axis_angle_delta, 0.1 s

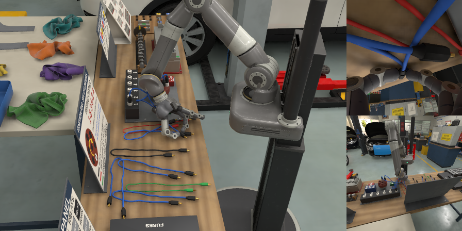R 361 72 6, -56 23 -79, -53 -84 13, 12, tips 0 -22 157, 30 123 158, 0 13 159, -30 120 161. Base. Camera 198 1501 1171, 11 -79 -60, -99 -17 3

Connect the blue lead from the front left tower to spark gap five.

position: 0.0 0.0 -0.1; rotation: 0.36 -0.64 -0.67 0.2; gripper: 0.0; thumb: 0.0 1.6 -0.8; index: 0.0 -0.9 0.7; middle: 0.0 -2.2 -1.4; ring: 0.0 -0.7 0.5
base: 0.0 0.0 0.0
